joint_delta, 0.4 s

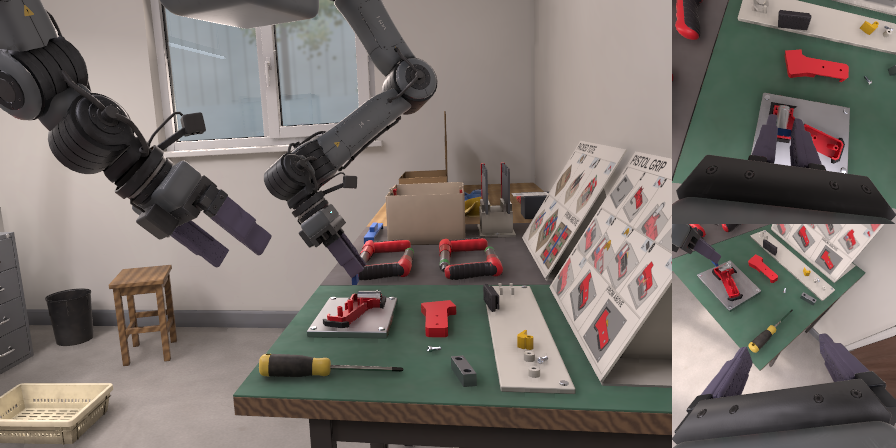R joints -25 92 -59 114 22 13 -164, 205 -363 208, 43 56 -71, 90 -34 28, 94. L joints 34 7 -133 93 32 -94 -67, 184 15 87, 54 15 -83, 26 -96 -1, 22. Torso joints 647. Base. Camera 638 -922 350, -46 87 -17, 89 45 -6

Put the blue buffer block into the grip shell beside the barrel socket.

R500500500500500501500500 L489501506482496517499495 B500500500
